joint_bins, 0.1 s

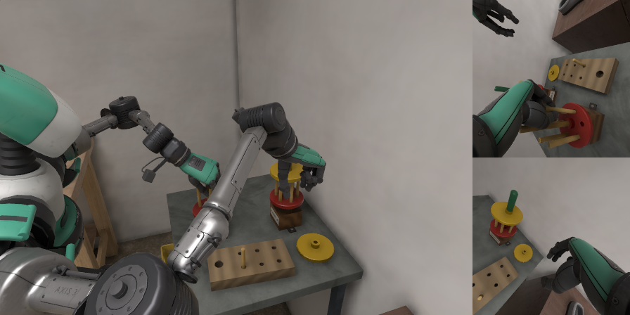R joints 120 50 -84 91 -99 77 -147, 620 -201 302, 1 0 -100, 99 17 1, 41, tips 15 19 125, 23 74 126, 6 75 125, -10 40 66, -21 39 59. L joints 108 39 -86 125 59 -77 37, 482 26 185, 24 25 -94, -72 70 0, 0, tips 15 -36 124, 16 -58 126, 7 -44 71, -10 -40 63, -21 -40 57. Torso joints 172. Base. Camera 296 -659 687, 32 81 -48, 92 -39 -4

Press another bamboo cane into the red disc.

128 128 128 128 128 128 128 108 128 128 128 128 128 128 128 128 128 128 128 128 128 128 128 127 128 128 128 127 128 128 1 128 128 128 128 128 128 128 128 128 128 128 128 128 128 128 128 128 128 128
